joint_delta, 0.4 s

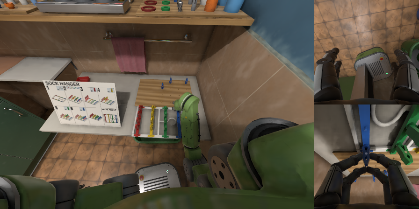R joints 3 -16 29 122 125 132 50, 473 -244 877, 49 -14 -86, 26 97 -1, 11, tips 19 -14 145, 18 13 146, -18 5 142, -18 -5 142. L joints 90 -41 43 96 42 -122 107, 83 440 684, 0 0 -100, 91 -42 0, 126, tips 18 74 147, 18 -74 147, -18 -74 147, -18 74 147. Torso joints 635. Base. Head -12 54. Camera 103 -14 1471, 57 -12 -81, -20 -98 0

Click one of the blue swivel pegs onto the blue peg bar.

R499499496502503495505489t500503499i500495498m500497499r500503499 L500501499499500501499500 B500500500
